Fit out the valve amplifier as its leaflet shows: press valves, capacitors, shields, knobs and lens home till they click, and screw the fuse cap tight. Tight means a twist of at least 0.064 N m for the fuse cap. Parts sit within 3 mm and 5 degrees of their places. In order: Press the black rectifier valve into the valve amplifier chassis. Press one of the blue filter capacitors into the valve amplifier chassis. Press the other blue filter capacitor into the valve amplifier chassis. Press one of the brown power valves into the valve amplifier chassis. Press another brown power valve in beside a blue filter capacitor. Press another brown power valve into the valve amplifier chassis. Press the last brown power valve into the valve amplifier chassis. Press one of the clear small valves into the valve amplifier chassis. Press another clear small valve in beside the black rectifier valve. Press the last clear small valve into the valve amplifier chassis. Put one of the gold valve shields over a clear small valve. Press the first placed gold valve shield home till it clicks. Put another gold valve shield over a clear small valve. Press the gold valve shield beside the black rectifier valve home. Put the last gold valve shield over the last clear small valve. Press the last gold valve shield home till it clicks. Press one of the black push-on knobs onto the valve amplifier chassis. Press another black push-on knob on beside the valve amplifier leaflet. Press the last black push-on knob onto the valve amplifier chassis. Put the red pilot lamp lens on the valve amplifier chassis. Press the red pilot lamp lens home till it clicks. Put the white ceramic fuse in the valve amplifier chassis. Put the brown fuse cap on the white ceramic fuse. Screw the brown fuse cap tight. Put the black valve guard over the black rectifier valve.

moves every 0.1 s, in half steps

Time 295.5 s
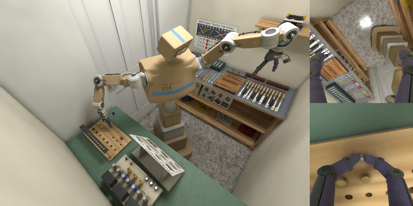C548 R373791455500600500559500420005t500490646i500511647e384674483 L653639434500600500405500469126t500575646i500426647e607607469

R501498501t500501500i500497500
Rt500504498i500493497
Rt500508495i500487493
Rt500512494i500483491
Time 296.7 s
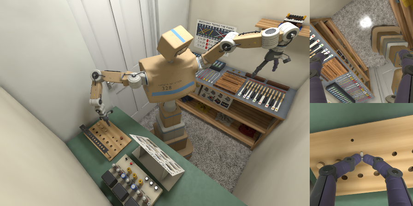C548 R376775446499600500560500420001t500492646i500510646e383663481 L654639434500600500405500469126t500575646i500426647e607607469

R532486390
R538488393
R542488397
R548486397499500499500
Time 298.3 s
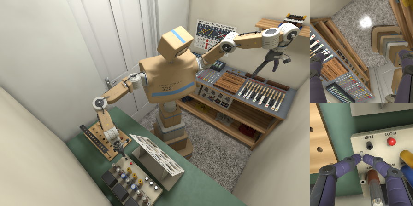C548 R423767371500600500559500420001t500492646i500510646e403670414 L653639433500600500405500469126t500575646i500426647e607607469

R524494487
R513494495
hold
hold
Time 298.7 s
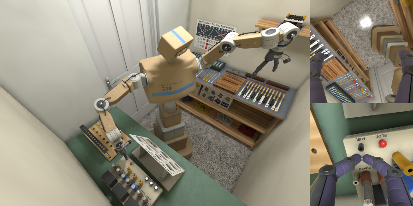C548 R426767369500600500559500420001t500492646i500510646e405670411 L653639433500600500405500469126t500575646i500426647e607607469

hold
hold
hold
R500496503
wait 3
R499506504499500499500
R499516504
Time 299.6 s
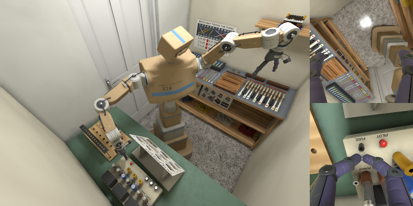C548 R425768369501600499559499420001t500492646i500510646e405670412 L653639433500600500405500469126t500575646i500426647e607607469

R499518504497500497500
R500514503
R500512503
R503510503
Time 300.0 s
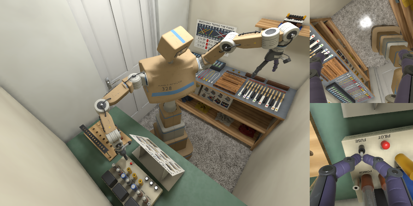C548 R425772369502600499559498420001t500492646i500510646e405672412 L653639433500600500405500469126t500575646i500426647e607607469

R502508504
R500506503
hold
hold
hold
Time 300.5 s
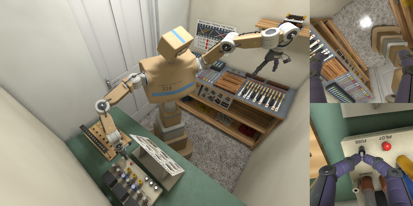C548 R425773369502600498559498420001t500492646i500510646e405673412 L653639433500600500405500469126t500575646i500426647e607607469

R502506504
R502514504
R503516503
R501512501
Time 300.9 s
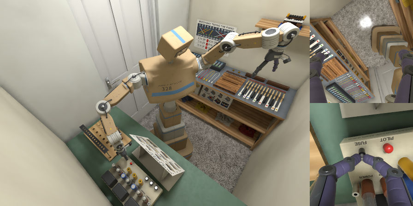C548 R425777369502600499559498420001t500492646i500510646e406674411 L653639433500600500405500469126t500575646i500426647e607607469

hold
hold
R502498504
hold
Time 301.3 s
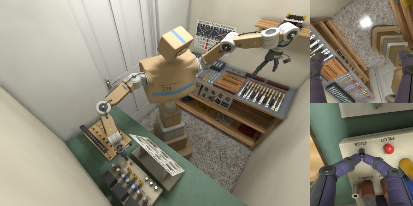C548 R425777369502600498559497420001t500492646i500509646e406675411 L653639433500600500405500469126t500575646i500426647e607607469

Rt500508496i500488495
R500496503501500499500t500503499i500496499
Rt500499500i500501500
Rt500497500i500503500
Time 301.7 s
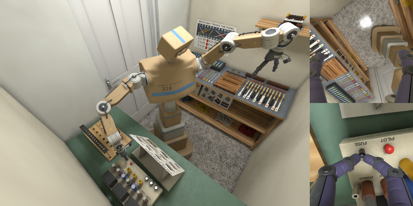C548 R425777369503600499559498420004t500490646i500511647e406675411 L653639433500600500405500469126t500575646i500426647e607607469

Rt500495500i500505500
Rt500491500i500507500
Rt500494500i500505500
hold
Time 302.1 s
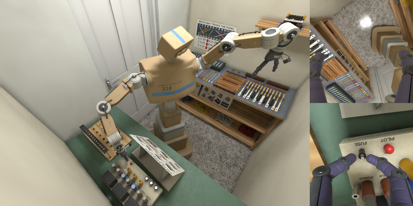C548 R425777369503600499559498420018t500483646i500517646e406675411 L653639433500600500405500469126t500575646i500426647e607607469

hold
hold
R499482504
R492470512499496501500
R471466528499488501500
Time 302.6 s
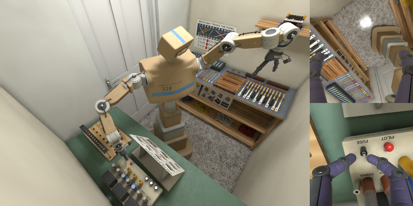C548 R424774370502600498561497421018t500483646i500517646e405673412 L653639433500600500405500469126t500575646i500426647e607607469

R446472548500478500500t500494500i500506500
R435492566501470501500t500491500i500508500
R434512578501466501500
R442522588501464501500
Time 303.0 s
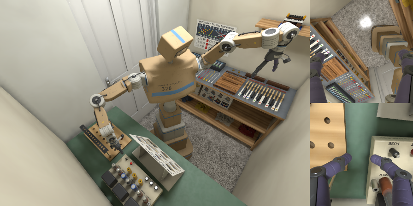C548 R410774384502600499577498436033t500474646i500524646e395671424 L653639433500600500405500469126t500575646i500426647e607607469

R453524593499462501500t500499500
R468524599499462501500
R479524604501464501500
R492522599501466501500
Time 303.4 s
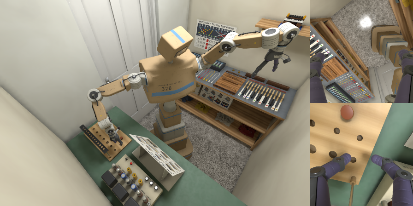C548 R404780404500600500591500459035t500474646i500525646e387670438 L653639433500600500405500469126t500575646i500426647e607607469

R501520595501468501500
R508514579500476500500
R510510562500482500500
R508506541500488500500
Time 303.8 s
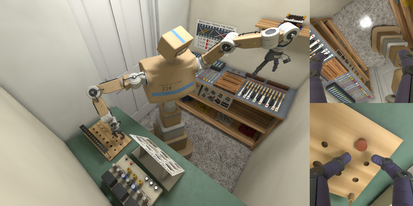C548 R405783419500600500597500475035t500474646i500525646e385669445 L653639433500600500405500469126t500575646i500426647e607607469

R506502525500492500500
R503500514
hold
hold
hold
